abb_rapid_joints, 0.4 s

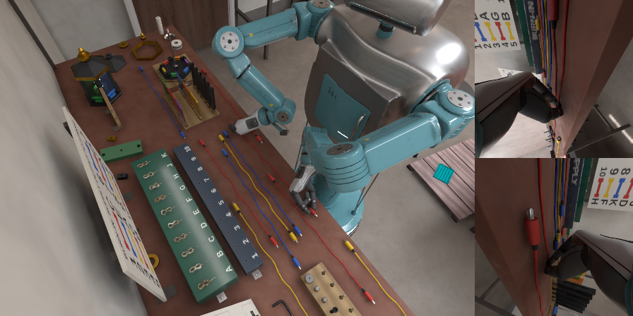R joints 98 17 -136 128 41 -114 103, 387 -241 12, 6 -76 -64, 100 5 3, 0, tips 14 36 125, 16 58 126, 6 44 69. L joints 98 -1 -133 119 62 -114 114, 362 175 12, -2 77 -64, -100 -5 -4, 0, tips 14 -36 124, 15 -59 127, 6 -44 69. Torso joints 290. Base. Camera 753 401 890, -28 -48 -83, -85 52 -2
T_ROB_R: MoveAbsJ [97.8,16.9,-135.8,127.5,41.5,-113.9,103.1], vmax, fine, tool0;
T_ROB_R: g_MoveTo 0.5;
T_ROB_R: Set_thumb [14.2,35.7,124.7];
T_ROB_R: Set_index [15.8,58.2,126.0];
T_ROB_R: Set_middle [6.4,44.1,68.8];
T_ROB_L: MoveAbsJ [98.4,-0.5,-132.9,119.1,61.5,-113.8,114.3], vmax, fine, tool0;
T_ROB_L: g_MoveTo 0.2;
T_ROB_L: Set_thumb [14.3,-36.2,124.2];
T_ROB_L: Set_index [15.5,-58.8,126.6];
T_ROB_L: Set_middle [6.4,-43.9,68.9];
Set_torso [289.5];
Set_base [0.0,0.0,0.0];

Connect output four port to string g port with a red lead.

T_ROB_R: MoveAbsJ [106.2,22.3,-132.0,131.0,44.1,-107.3,98.8], vmax, fine, tool0;
T_ROB_R: g_MoveTo 0.2;
T_ROB_R: Set_thumb [15.3,43.4,122.2];
T_ROB_R: Set_index [17.0,50.7,123.5];
T_ROB_R: Set_middle [6.4,44.2,64.7];
T_ROB_L: MoveAbsJ [106.2,5.8,-128.1,122.4,61.6,-108.8,108.8], vmax, fine, tool0;
T_ROB_L: g_MoveTo 0.0;
T_ROB_L: Set_thumb [15.5,-43.3,122.0];
T_ROB_L: Set_index [17.3,-48.4,123.2];
T_ROB_L: Set_middle [6.5,-44.0,64.1];
Set_torso [288.2];
Set_base [0.1,0.0,0.0];
